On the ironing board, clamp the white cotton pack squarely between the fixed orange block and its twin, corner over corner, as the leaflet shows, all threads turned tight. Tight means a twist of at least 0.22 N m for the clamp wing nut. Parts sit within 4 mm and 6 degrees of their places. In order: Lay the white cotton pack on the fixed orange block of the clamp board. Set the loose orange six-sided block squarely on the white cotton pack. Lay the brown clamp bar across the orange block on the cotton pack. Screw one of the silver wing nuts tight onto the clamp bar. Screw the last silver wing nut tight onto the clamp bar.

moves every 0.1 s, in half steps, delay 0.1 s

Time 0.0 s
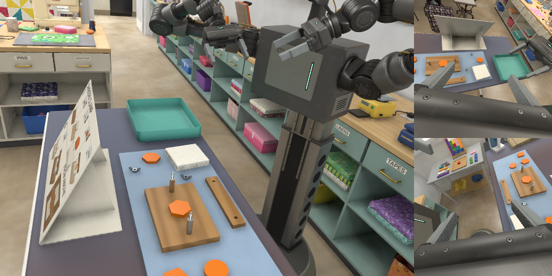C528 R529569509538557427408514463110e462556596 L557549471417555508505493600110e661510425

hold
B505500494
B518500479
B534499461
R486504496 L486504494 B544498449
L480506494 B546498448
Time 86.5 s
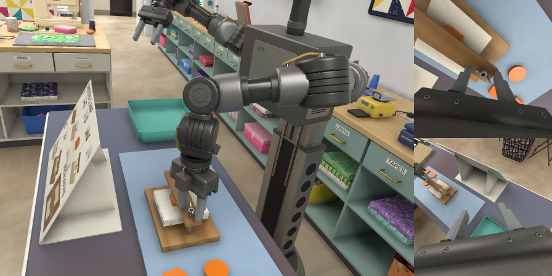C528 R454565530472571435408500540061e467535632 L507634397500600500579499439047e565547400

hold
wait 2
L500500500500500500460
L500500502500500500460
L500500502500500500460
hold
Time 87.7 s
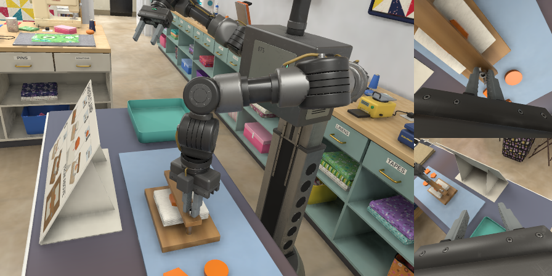C528 R454565530472571435408500540061e467535632 L507634397500600499581499442015e566547400

hold
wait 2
L500500500500526500500
L500500500500570500500
L500500500500606500500e498478508
L500500500500620498500
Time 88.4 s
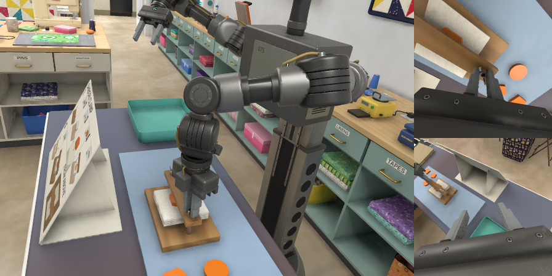C528 R454565530472571435408500540061e467535632 L507634397500600500560500420015e566546400

L498500500500622498500
L498500500500620498500e498492504
L498500500500620500500
L498500500500622500500e502496500
L498500500500606500500
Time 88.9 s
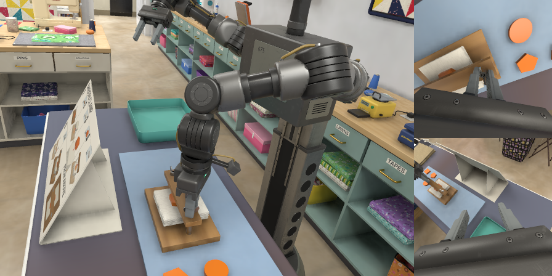C528 R454565530472571435408500540061e467535632 L507634397500600500461500408015e565542402

L498500500500576500500e500500500
L500500502500552500500e502506496
L500500502500542500500
L500500502500540500500
L500500502500540500500
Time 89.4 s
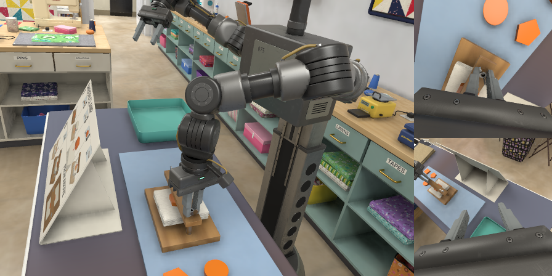C528 R454565530472571435408500540061e467535632 L507634397500600500417499444015e565542402

L498500502500556500500e500502500
L500500502500586498500
L500500502500610498500e500506498
L500500502500620498500
L500500502500620500500e500504498
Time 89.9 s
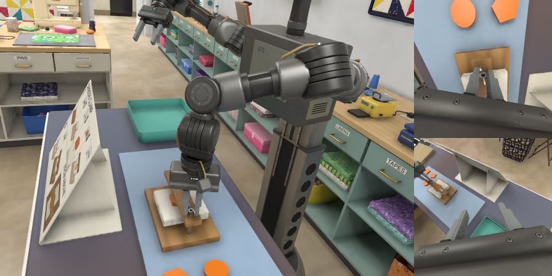C528 R454565530472571435408500540061e468535632 L507634397500600500400500509015e565542402

L500500502500622500500
L500500502500622500500e500506498
L500500502500620498500
L500500502500622498500e498504500
L500500502500622498500e498504500
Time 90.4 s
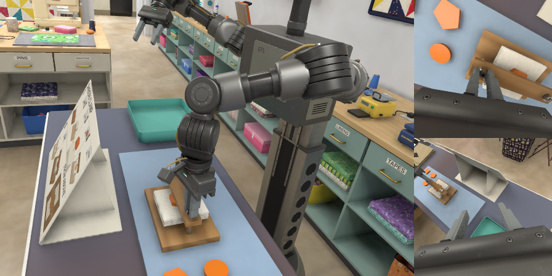C528 R454565530472571435408500540061e468535632 L507634397500600500468500595015e565542402

L500500500500620500500
L500500500500622500500e500504498
L500500500500622500500
L500500500500622498500e498504500
L500500500500622498500
